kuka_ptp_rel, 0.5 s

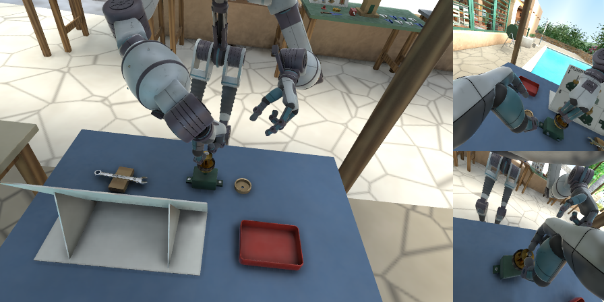R joints 96 -3 -84 45 110 -98 -110, 715 174 133, 0 0 -100, -94 35 0, 8, tips 24 38 133, 26 78 136, 9 54 93. L joints 8 33 10 137 22 -65 82, 587 313 204, 54 -54 -64, -71 -70 -1, 36, tips 21 -19 153, 21 -97 154, 8 -54 93. Torso joints 505. Camera 1274 306 716, -71 -10 -69, -23 97 10

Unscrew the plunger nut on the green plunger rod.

R: PTP_REL {A1 -1.48, A2 8.07, A3 2.42, A4 12.47, A5 -0.19, A6 13.60, A7 22.70}
R: GRIP(7.5)
L: PTP_REL {A1 0.13, A2 0.04, A3 0.04, A4 0.13, A5 0.03, A6 -0.13, A7 0.05}
